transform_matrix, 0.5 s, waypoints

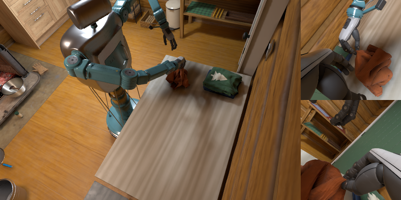R 492 223 153, 11 33 -94, 26 90 35, 0, tips 16 38 125, 22 51 126, 6 52 126. L 360 320 223, 0 0 -100, -91 42 0, 60, tips 15 -9 124, 21 -84 125, 4 -85 125. Base. Camera 824 -700 1223, -32 45 -83, 90 43 -11
right matrix: -0.959 0.264 0.105 0.492 0.284 0.900 0.332 0.223 -0.007 0.348 -0.937 0.153; gripper: 0.000; thumb: 0.016 0.038 0.125; index: 0.022 0.051 0.126; middle: 0.006 0.052 0.126
left matrix: -0.423 -0.906 -0.003 0.360 -0.906 0.423 0.000 0.320 0.001 0.002 -1.000 0.223; gripper: 0.060; thumb: 0.015 -0.009 0.124; index: 0.021 -0.084 0.125; middle: 0.004 -0.085 0.125
base: 0.000 0.000 0.000

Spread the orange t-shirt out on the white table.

right matrix: -0.930 0.342 0.136 0.488 0.368 0.864 0.343 0.201 0.000 0.369 -0.929 0.214; thumb: 0.020 0.075 0.106; index: 0.018 0.027 0.112; middle: 0.005 0.040 0.119
left matrix: -0.423 -0.906 -0.003 0.360 -0.906 0.423 0.000 0.320 0.001 0.002 -1.000 0.222; thumb: 0.015 -0.010 0.124; middle: 0.004 -0.084 0.125
